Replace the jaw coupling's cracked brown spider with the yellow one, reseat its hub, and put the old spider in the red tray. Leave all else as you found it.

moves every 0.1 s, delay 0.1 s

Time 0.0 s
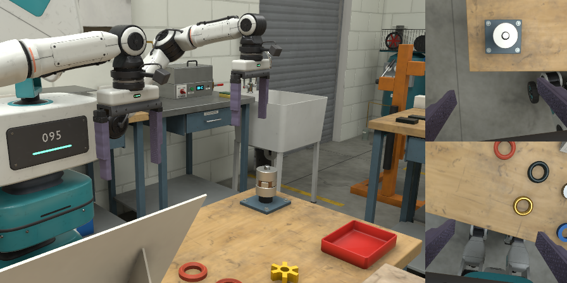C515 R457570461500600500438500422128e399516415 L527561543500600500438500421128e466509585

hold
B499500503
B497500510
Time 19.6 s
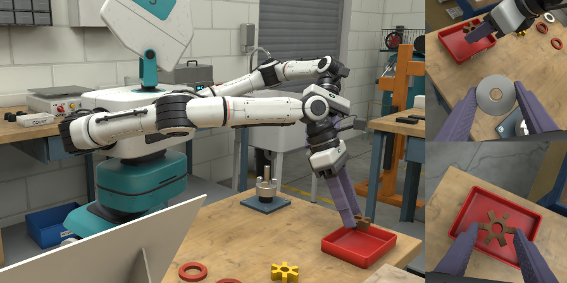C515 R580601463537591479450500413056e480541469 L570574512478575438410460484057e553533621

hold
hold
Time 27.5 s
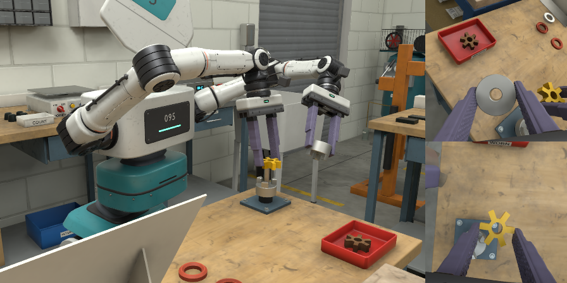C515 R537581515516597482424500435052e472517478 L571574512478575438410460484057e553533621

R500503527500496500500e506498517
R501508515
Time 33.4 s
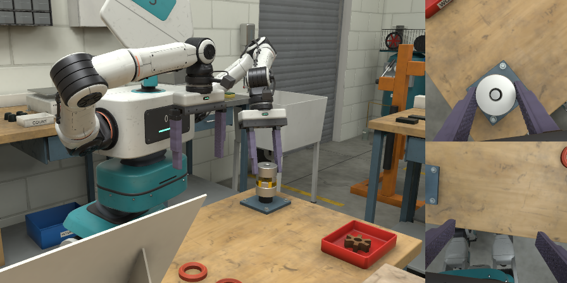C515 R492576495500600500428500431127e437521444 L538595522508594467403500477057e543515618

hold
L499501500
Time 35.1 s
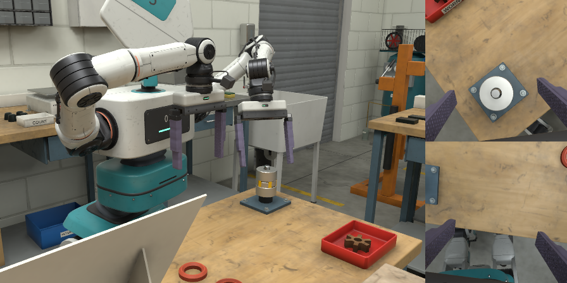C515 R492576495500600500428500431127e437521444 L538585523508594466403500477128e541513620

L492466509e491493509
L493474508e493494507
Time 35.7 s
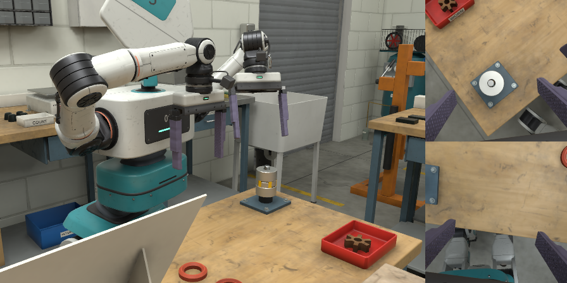C515 R492577495500600500428500431127e437521444 L534568527508594466403500477128e537509624

hold
hold
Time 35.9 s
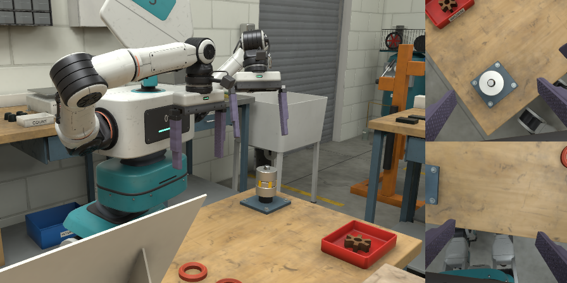C515 R492576495500600500428500431127e437521444 L534568527508594466403500477128e537509624

hold
hold
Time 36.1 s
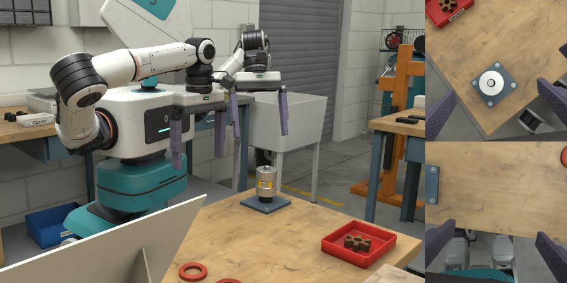C515 R492577495500600500428500431127e437521444 L534568527508594466403500477128e537509624

hold
hold
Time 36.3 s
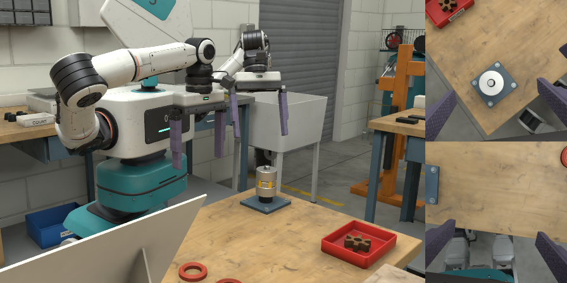C515 R492577495500600500428500431127e437521444 L534568527508594467403500477128e537509624

hold
hold
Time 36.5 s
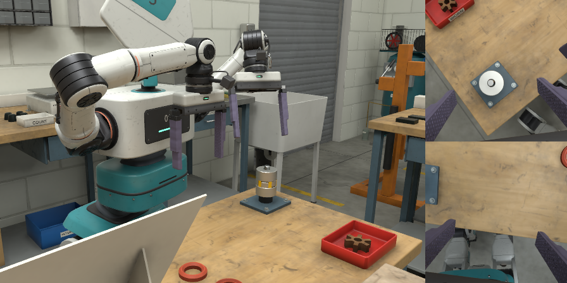C515 R492577495500600500428500431127e437521444 L534568527508594467403500477128e537509624

done
